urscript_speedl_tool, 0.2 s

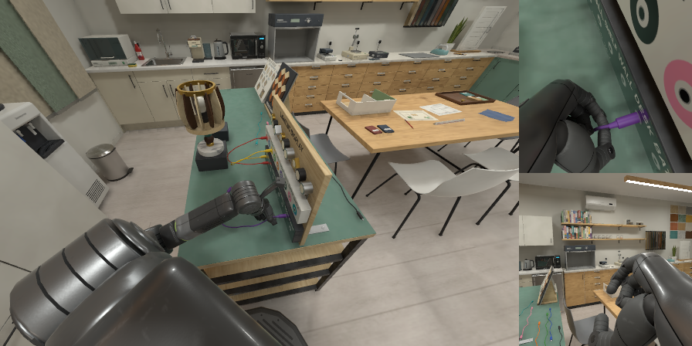R 496 157 50, -43 49 76, 44 -62 65, 15, tips 17 25 107, 17 68 108, 6 43 75, -10 40 66, -22 39 60. L 56 563 333, 50 82 -28, 17 -41 -89, 0, tips 17 -41 106, 20 -51 108, 7 -44 68, -10 -41 60, -21 -40 55. Base. Head 35 44. Camera 609, 0 69 72, 100 0 0

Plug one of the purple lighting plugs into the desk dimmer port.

speedl(in_tool([0.000, 0.000, 0.000, 0.00, 0.00, 0.00]), a=5) # right
rq_move(214) # right
set_thumb([0.000, 0.000, 0.000]) # right
set_index([0.000, 0.000, 0.000]) # right
set_middle([0.000, 0.000, 0.000]) # right
set_ring([0.000, 0.000, 0.000]) # right
set_little([0.000, 0.000, 0.000]) # right
speedl(in_tool([0.000, 0.000, 0.000, 0.00, 0.00, 0.00]), a=5) # left
rq_move(255) # left
set_thumb([0.007, -0.029, -0.029]) # left
set_index([0.009, 0.024, -0.032]) # left
set_middle([0.000, 0.001, -0.021]) # left
set_ring([0.001, -0.005, -0.012]) # left
set_little([-0.002, -0.005, -0.015]) # left
set_base([0.000, 0.000, 0.00])
set_head([0.00, 0.00])
